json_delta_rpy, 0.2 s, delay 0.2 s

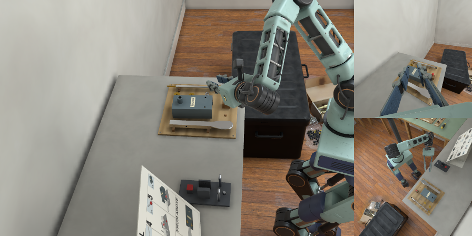R 449 127 1114, 67 -60 -44, -62 -78 12, 28. Base. Camera 113 1065 1957, 33 -63 -71, -92 -39 -9

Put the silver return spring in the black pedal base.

{"arm": {"position": {"x": 32.4, "y": -23.9, "z": -19.5}, "rotation": {"roll": -1.1, "pitch": 3.2, "yaw": 0.8}}}
